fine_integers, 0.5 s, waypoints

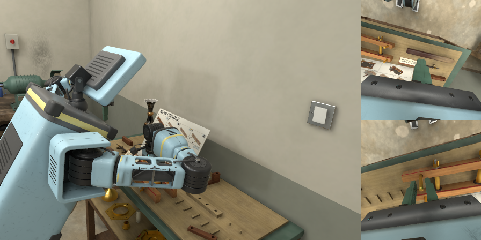R 397 -116 886, 0 0 -100, 3 100 0, 22. L 361 297 1039, 0 -3 -100, 0 100 -3, 0. Base. Camera -177 -1003 1487, 59 75 -30, 79 -60 7
39727,-11632,88622,398,31386,-1,2193,36087,29723,103931,-75,31380,-428,0,0,0,0

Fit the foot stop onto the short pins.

39725,-11782,90275,395,31385,-4,2193,36886,30318,103283,816,31378,-360,3600,0,-2,0
